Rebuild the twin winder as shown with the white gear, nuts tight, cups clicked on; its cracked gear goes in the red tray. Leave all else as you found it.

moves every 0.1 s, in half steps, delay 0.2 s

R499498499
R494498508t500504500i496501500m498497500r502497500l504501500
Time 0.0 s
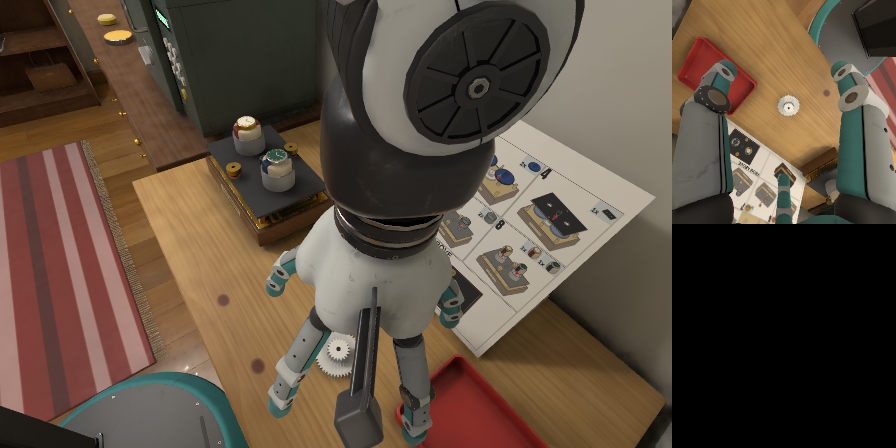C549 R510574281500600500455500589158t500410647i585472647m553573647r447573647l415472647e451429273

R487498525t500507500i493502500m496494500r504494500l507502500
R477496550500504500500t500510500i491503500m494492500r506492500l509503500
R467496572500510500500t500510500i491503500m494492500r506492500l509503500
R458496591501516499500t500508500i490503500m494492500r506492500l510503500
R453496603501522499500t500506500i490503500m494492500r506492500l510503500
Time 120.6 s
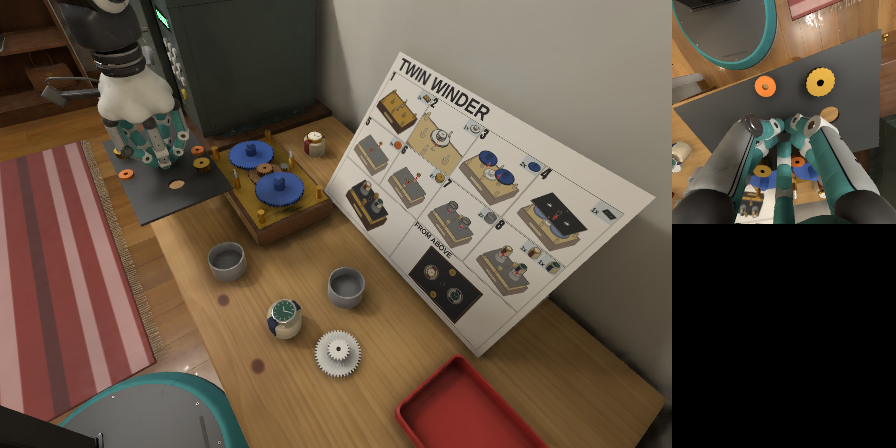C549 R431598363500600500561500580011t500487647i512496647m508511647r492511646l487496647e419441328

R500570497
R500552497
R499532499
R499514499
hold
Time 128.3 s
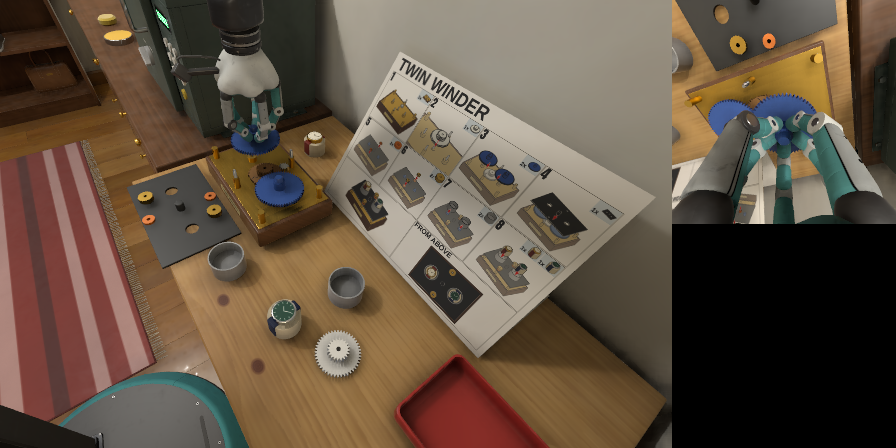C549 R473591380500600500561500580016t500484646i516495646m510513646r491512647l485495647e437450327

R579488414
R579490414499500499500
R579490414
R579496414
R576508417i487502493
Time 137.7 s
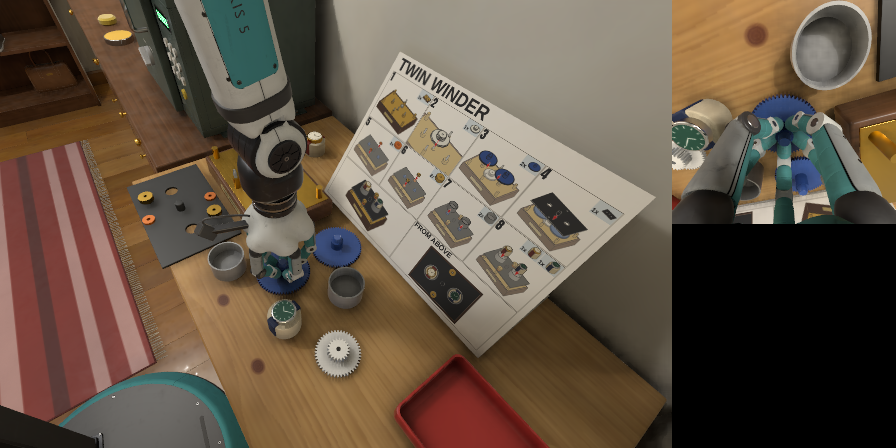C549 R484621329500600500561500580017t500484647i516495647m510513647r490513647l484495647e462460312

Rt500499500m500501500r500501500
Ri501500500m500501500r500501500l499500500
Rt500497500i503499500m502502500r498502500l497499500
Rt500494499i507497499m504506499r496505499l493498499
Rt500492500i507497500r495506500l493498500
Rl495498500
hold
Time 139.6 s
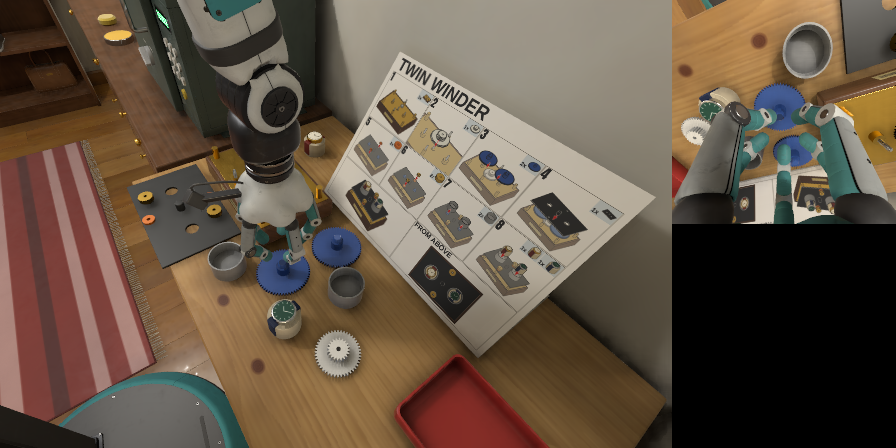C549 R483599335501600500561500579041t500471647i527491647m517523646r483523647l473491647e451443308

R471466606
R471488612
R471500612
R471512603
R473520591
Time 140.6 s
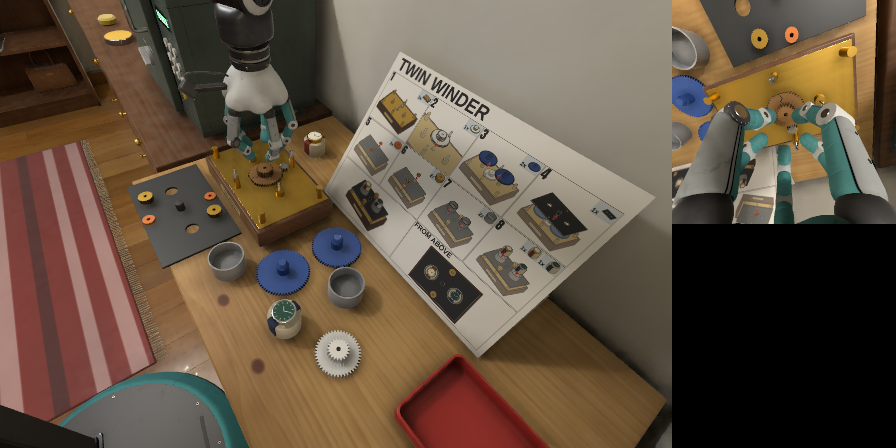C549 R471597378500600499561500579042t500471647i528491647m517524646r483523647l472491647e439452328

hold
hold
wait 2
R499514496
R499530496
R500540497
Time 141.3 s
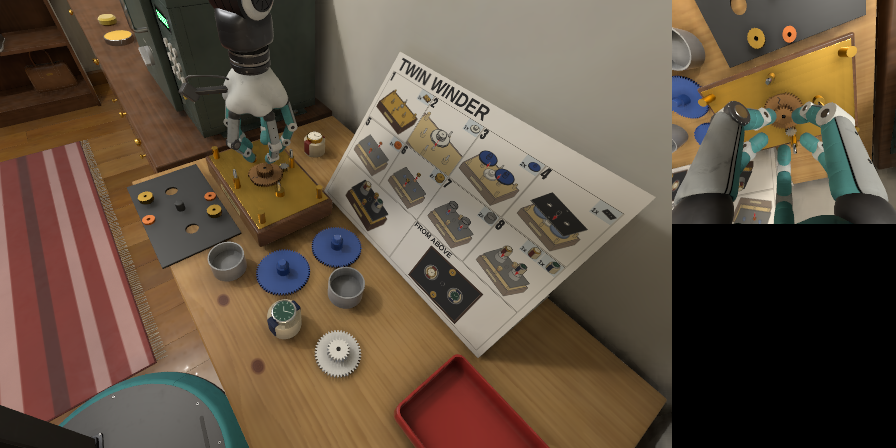C549 R471598378500600500561500580042t500471647i528491647m517524646r483523647l472491647e439452328

R500538500
R497532497
R497522497t500502500i498501500m499499500r501498500l502500500
R500510497t500505500i495502500m497496500r503495500l505501500
R500504497t500505500i495502500
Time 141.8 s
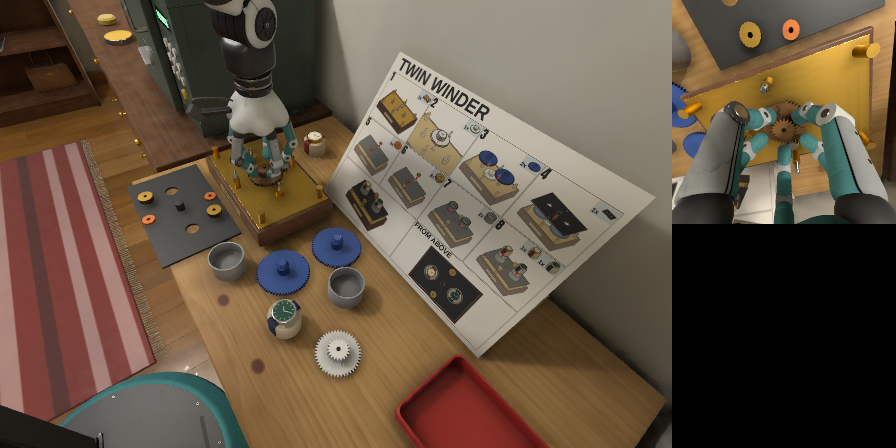C549 R471608378500600500561500579041t500472647i527491647m517523646r484523647l473491647e441459331

Rt500505500i495502500m497496500r504495500l505502500
Rt500505500i494502500m497496500r504495500l505502500
Rt500505500i494502500m497496500r504495500l505502500
Rt500505500i494502499m497496500r504495499l505502500
Rt500500499i499500499m497496500r501498499l501500500
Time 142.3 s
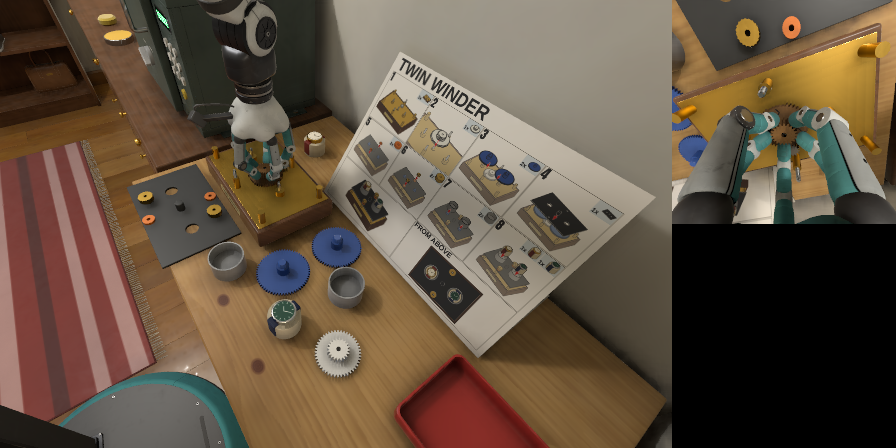C549 R471609378500600500561500580025t500479647i520494647m513518647r488516648l480493647e442460331

Rt500503499i495501498m499498499r503496498l504501499
Rt500506497i491503496m496494496r506492495l508503496
Rt500510496i486504493m494491494r509488493l513505493
R497494497t500510495i486504492m493490493r509488492l513505492
R497480497m493491494l513504493
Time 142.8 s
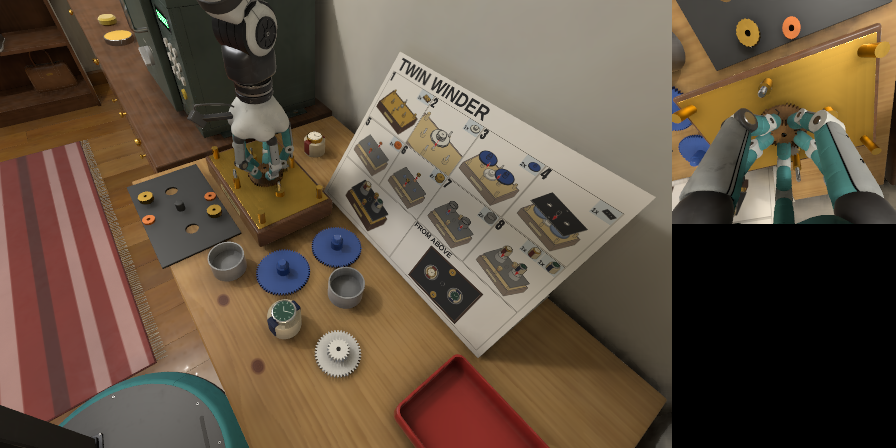C549 R471609378500600500561500580022t500481647i519494647m512516646r489515647l481494647e442460331

R500462497i486504493
R500446497
R502438493
R514446477
R531460454
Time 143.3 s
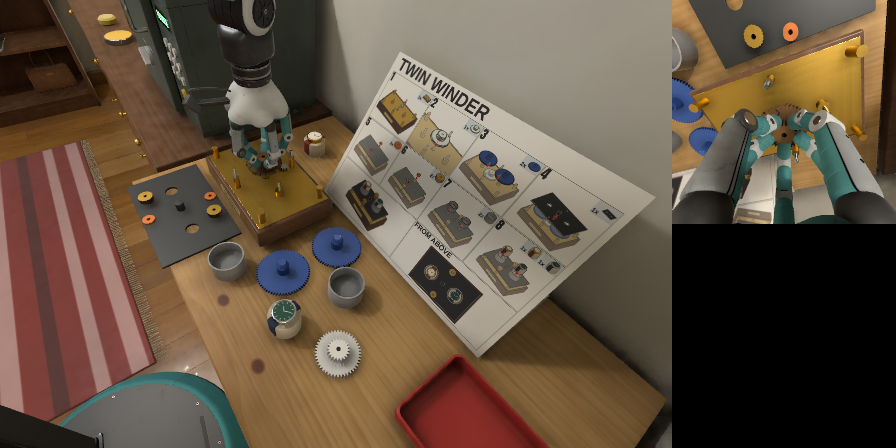C549 R472597377500600500561500580022t500481647i519494647m512516646r489515647l482494647e439452328

R549478429
R559492413
R562500407
R562502407
R562504407
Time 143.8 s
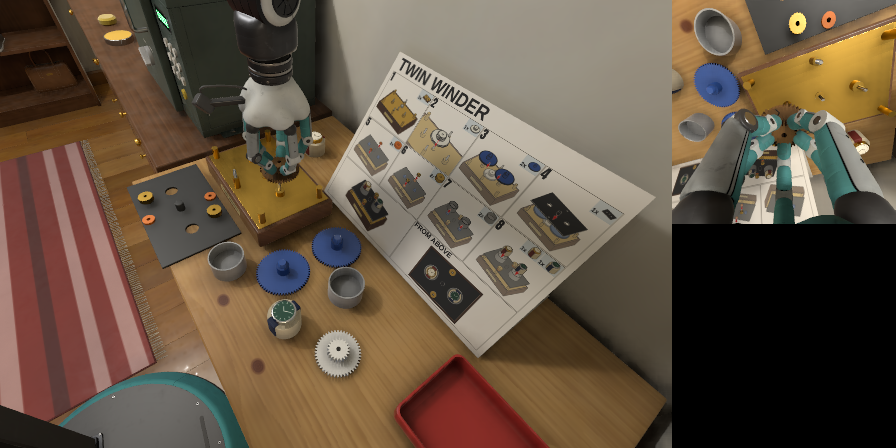C549 R485594359500600500561500579022t500481647i519494647m512516646r489515647l481494647e446446317

R562506407
R562506407
R562506407
R563504409
R565504407
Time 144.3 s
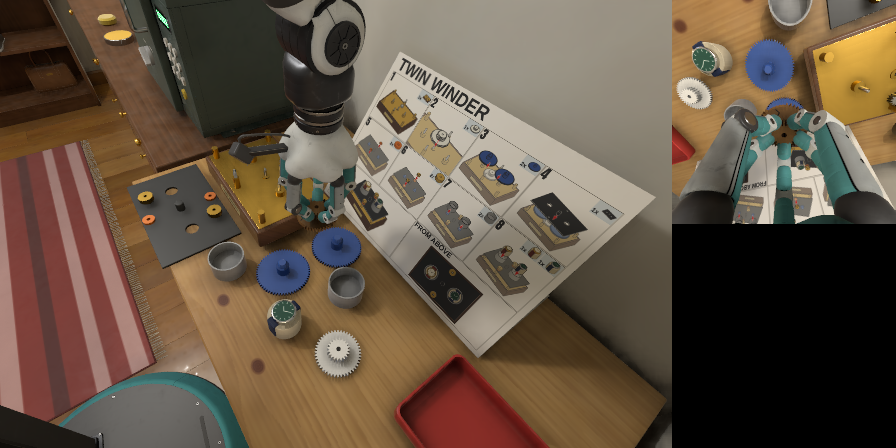C549 R502596335500600500561500580022t500481647i519494647m512516646r489515647l482494647e457446304

R564504406
R562506407i486503493m492492494l513503493
R562506407
R562506407
R562504407
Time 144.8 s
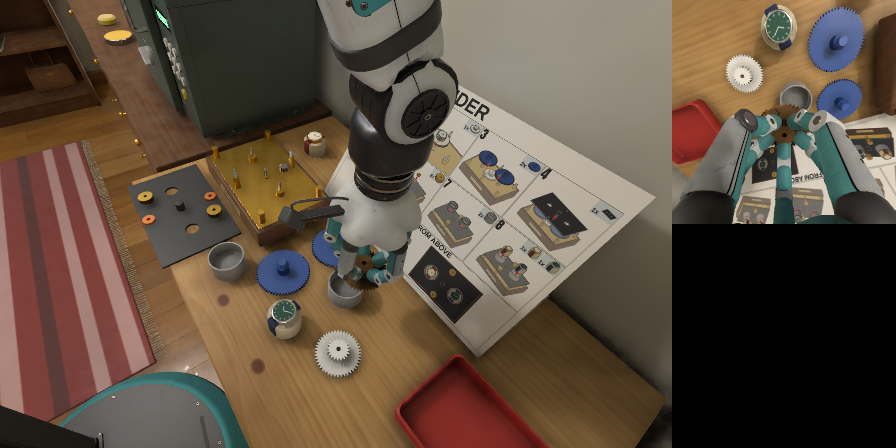C549 R521598308500600500561500580022t500481647i519494647m511516646r489515647l482494647e467449290

R561504409
R563504409
R563506409
R562508407
R559512410
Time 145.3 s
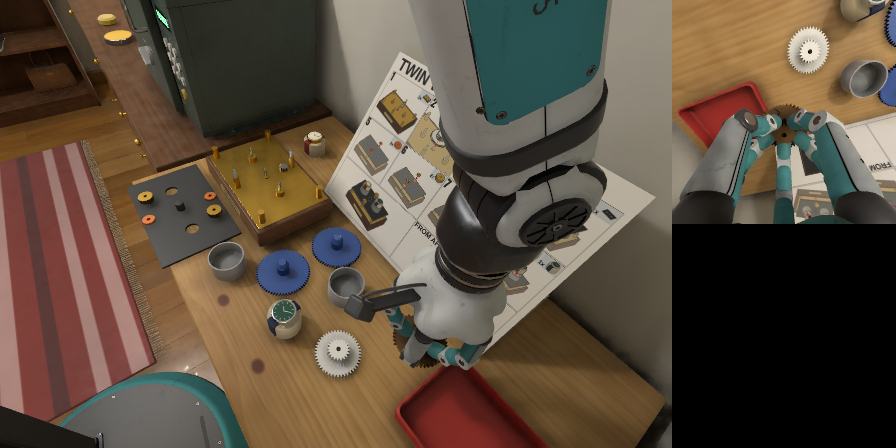C549 R537599286500600500561500580022t500481647i519494647m511516646r489515647l482494647e475456276

R554524420
R545534433
R528538459
R511534482
R502520496
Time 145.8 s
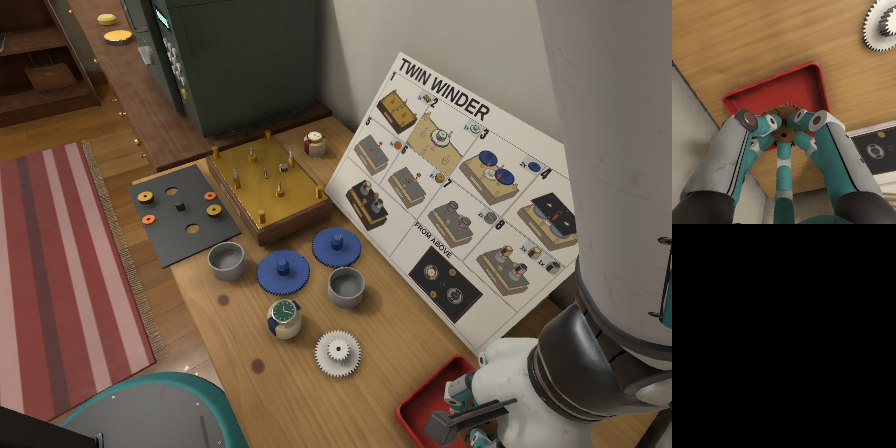C549 R550607267499600500561500580022t500481647i519494647m511516646r489515647l482494647e482468266

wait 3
Ri486502493l512504493
hold
R496498501
R497498503
hold
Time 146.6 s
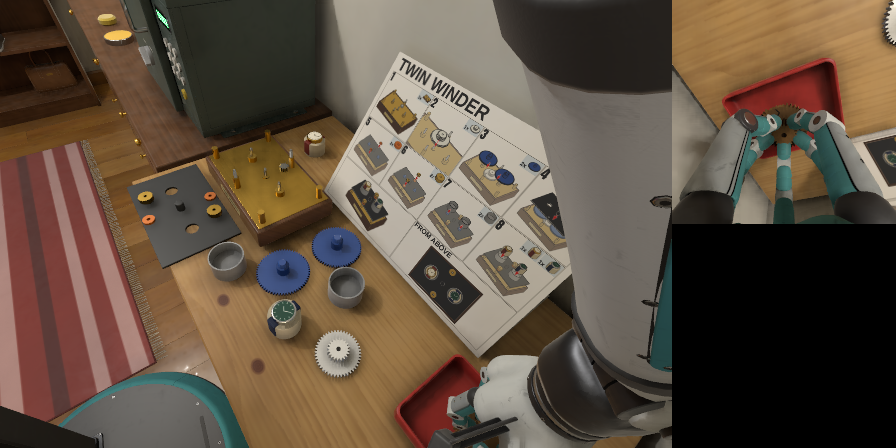C549 R550610267500600500561500579022t500481647i519494647m511516646r489515647l481494646e483471266

hold
R497498500
hold
R497504500
R497516500
R497528500
R499534499
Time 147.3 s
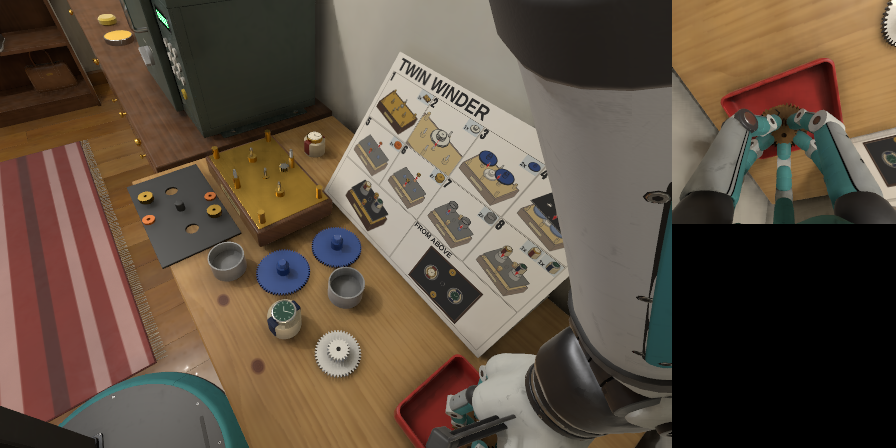C549 R550611267500600500561500580022t500481647i519494647m511516646r489515647l481494646e483472266

R499534499
R499530499
R500520500t500505498i493501497m496496498r504494497l506502497
Rt500501500i499500500m500499500r500499500l501500500
Rt500499500i501500500m500501500r500501500l499500500
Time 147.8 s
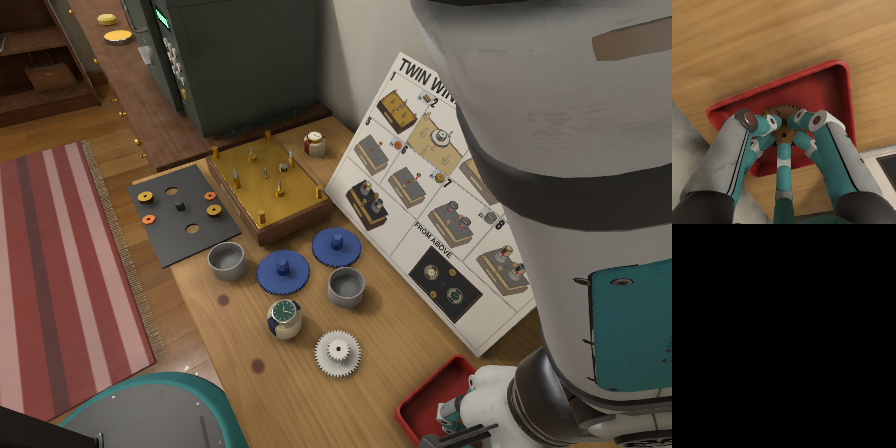C549 R550620267500600500561500580022t500481647i519494647m511516646r489515647l481494647e485479266

Rm500501500
Rt500499499i501500499m500501499r500501499l499500499
Rm501501499r499501499
Rt500495500i505498500m503504500r497504500l496498500
R497498500t500492500i508497500m505507500r494508499l493498500
Ri506497500r495506500
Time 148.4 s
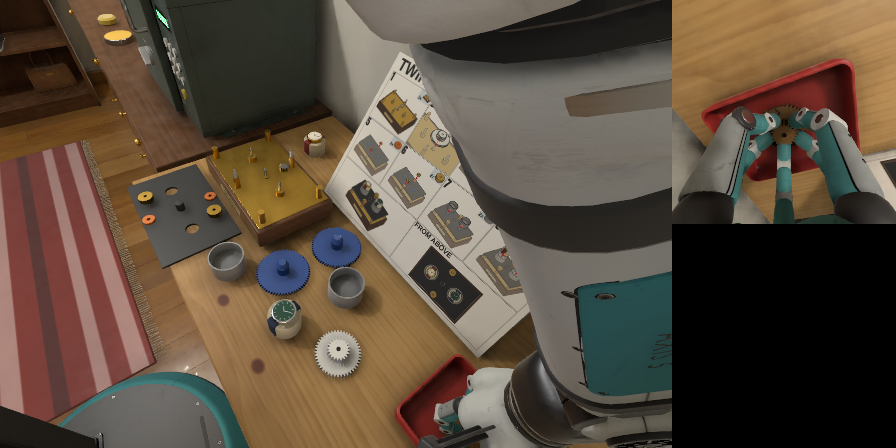C549 R551620267500600500561500580028t500478647i522494647m513518646r487517647l479493646e485479266

Rm502503500r497504500
hold
hold
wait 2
R497476500
R494456502
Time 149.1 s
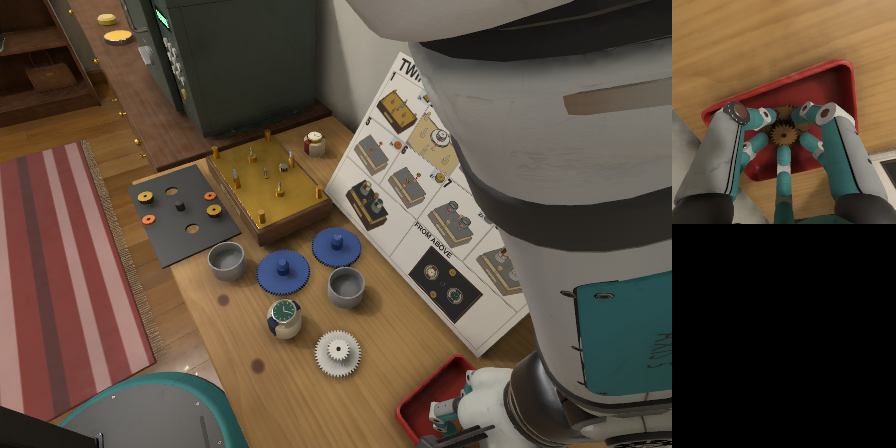C549 R550620267500600500561500580042t500471647i527491647m517524646r483523647l472491646e485479266

R472446517
R444450534
R419460553
R401474564
R393482569
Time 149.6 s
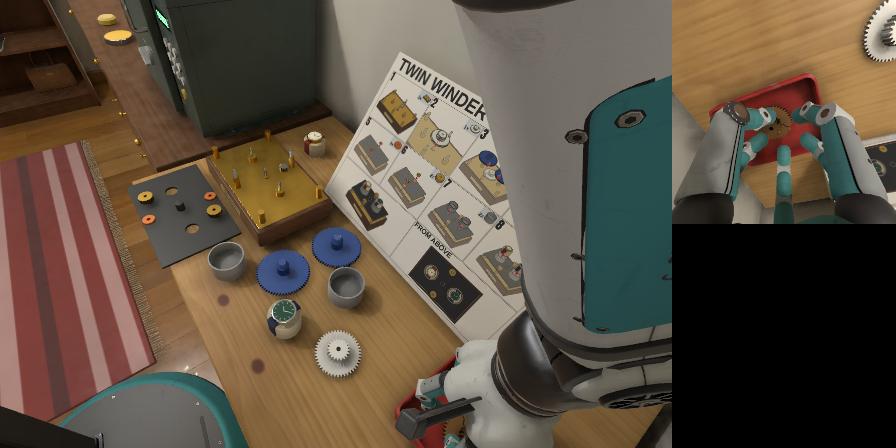C549 R540609274501600500561500580042t500471647i527491647m517524646r483523647l472491646e480463270

R393484569
R397492565
R409502557
R437514537
R466522519
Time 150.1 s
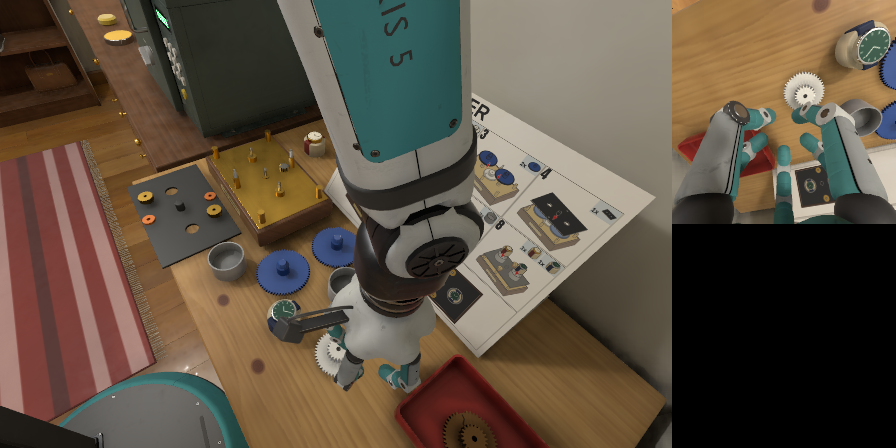C549 R511607292501600500561500580042t500471647i527491647m517524646r483523647l472491646e471451282

R487516506
R496506501
hold
R497498497
hold
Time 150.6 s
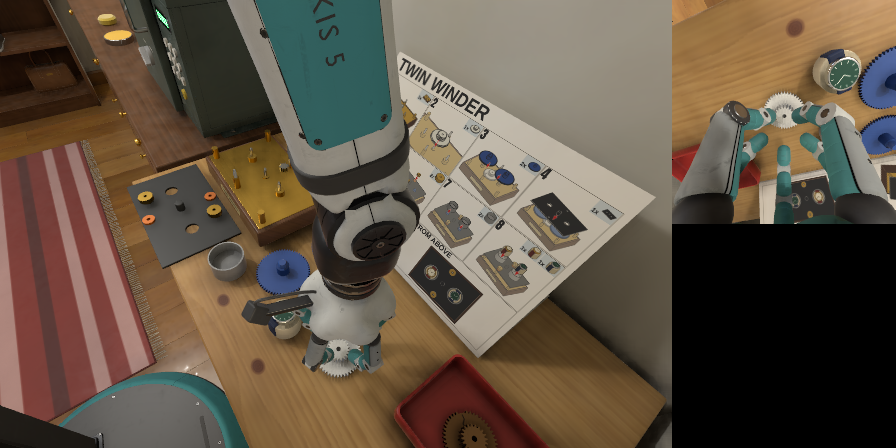C549 R508610294500600500561500580042t500471647i527491647m517524646r483523647l472491646e471452284

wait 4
R500500497
hold
hold
hold
R499508499
R497520500
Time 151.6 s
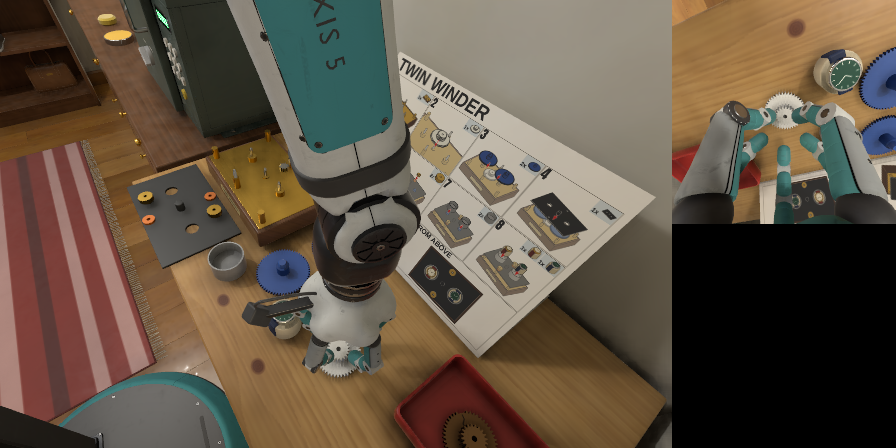C549 R509610294500600500561500580042t500471647i527491647m517524646r483523647l472491646e471453284

R497532500
R499536499
R499532499
R497524497
R499516499
